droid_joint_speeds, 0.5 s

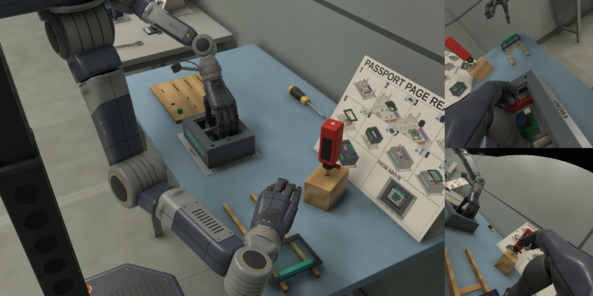R joints 80 32 -9 49 78 -115 -105, 342 -469 152, 47 47 -74, 53 52 67, 96, tips 15 -12 123, 21 106 124, 4 106 125, -13 107 122, -28 104 102. L joints 29 62 -109 72 -73 43 121, 421 3 68, -12 -3 -99, -2 100 -3, 84, tips 11 3 124, 23 -102 122, 4 -90 125, -13 -102 122, -28 -104 102. Torso joints 754. Base. Camera -27 -1079 845, 32 74 -59, 90 -43 -6

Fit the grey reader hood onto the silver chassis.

[0.00, 0.00, 0.00, 0.01, 0.00, 0.00, 0.00, 0.00, 0.000, 0.000, 0.000, 0.000, 0.000, 0.000, 0.000, 0.000, 0.000, 0.000, 0.000, 0.000, 0.000, 0.000, 0.000, 0.04, 0.12, 0.00, 0.15, 0.00, 0.02, 0.13, 0.12, 0.008, -0.012, 0.003, -0.003, 0.018, 0.006, 0.000, -0.012, 0.000, 0.000, 0.018, 0.000, 0.000, 0.011, 0.005, 0.000, 0.000, 0.000, 0.000]
